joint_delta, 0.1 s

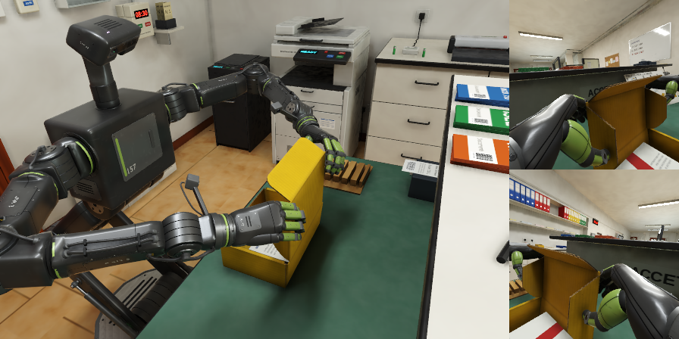R joints 98 56 -100 100 123 -10 4, 577 -108 984, 19 72 -66, 82 25 51, 41, tips 14 19 124, 21 75 126, 4 73 125, -13 69 122, -28 72 109. L joints 100 56 -103 100 129 -9 -1, 578 112 983, 20 -72 -67, -82 25 -51, 65, tips 15 -4 124, 21 -84 125, 4 -84 125, -13 -85 122, -28 -87 109. Torso joints 291. Base. Camera 798 -637 1460, -40 75 -52, 89 44 -5

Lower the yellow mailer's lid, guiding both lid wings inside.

R500500499500499502501499t501501500i500499500m500501500r500500500l500500500 L500500501500500501500488t500489500i500506500m500503500r500506500l500506500 B500500500
